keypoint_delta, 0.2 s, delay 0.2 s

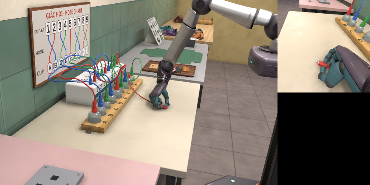R 157 571 1299, 31 89 -32, -73 0 -69, 1, tips 19 35 105, 19 58 106, 6 44 66, -10 40 60, -21 40 53. Base. Camera 566, 2 35 94, 100 -6 0

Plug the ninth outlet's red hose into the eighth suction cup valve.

R501470500496499496503499503t500508496i501493497m500500496r499502496l500501498 B500500500
